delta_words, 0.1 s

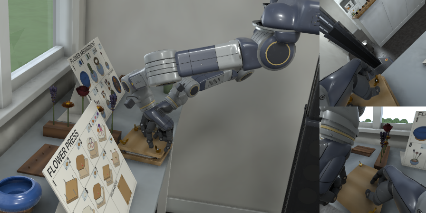R 25 674 1413, -8 82 -57, -99 -1 11, 10, tips 20 28 123, 17 62 123, 7 44 73, -10 41 65, -21 39 58. L 56 665 1308, 0 100 0, -95 0 32, 23, tips 15 -20 124, 15 -72 126, 7 -44 74, -10 -40 66, -21 -39 60. Base. Camera 730, 3 37 93, 100 -9 0

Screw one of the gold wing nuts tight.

R right 1 down 13 away 1 tipaway 1 tipright 1 open 11t495494501i498510502m500500500r500500499l500500499 L left 1 up 8 ccw 9 open 2t499502500i500500500m500500500r500500500l500500499 B500500500
